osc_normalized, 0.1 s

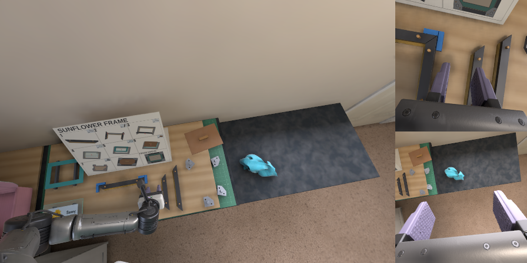R 277 -402 674, 52 12 -85, 34 -94 8, 94. L 231 210 87, 57 21 -79, 34 -94 0, 36. Base. Head 10 68. Camera 216 10 933, 36 6 -93, 17 -99 0

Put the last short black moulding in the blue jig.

[0.000, 0.000, 0.000, 0.000, 0.000, 0.000, -1.00, 0.015, -0.057, -0.015, 0.003, -0.006, 0.000, 0.24, 0.000, 0.000, 0.000, 0.000, 0.000]
